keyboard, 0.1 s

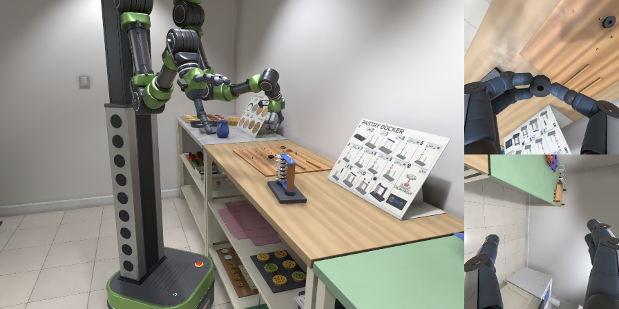R -44 101 843, 52 45 -73, 27 -90 -36, 126, tips 0 -75 146, 12 74 147, -12 74 147. L 195 283 1451, 0 100 -1, 57 1 82, 21, tips 0 19 129, 12 -19 131, -12 -18 131. Base. Camera 482, 0 26 96, 100 -1 0

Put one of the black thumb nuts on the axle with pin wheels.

R> d1 f2 s3 L> d1 f1 s2 x15 B 15 -19 -1.8
